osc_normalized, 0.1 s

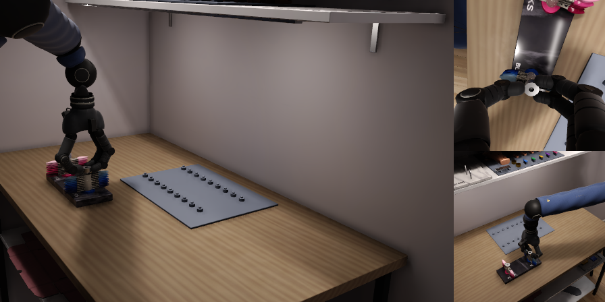R 534 -592 78, 0 0 -100, 89 -46 0, 13, tips 0 -18 157, 15 17 159, -15 18 160. Base. Camera -592 -1293 534, 92 26 -29, 28 -96 3

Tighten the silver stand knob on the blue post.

[0.000, -0.002, -0.004, -0.007, -0.005, 0.018, 1.00, 0.000, 0.000, 0.000, 0.000, 0.000, 0.000, 0.000, 0.000, 0.000, 0.000, 0.000, 0.000]
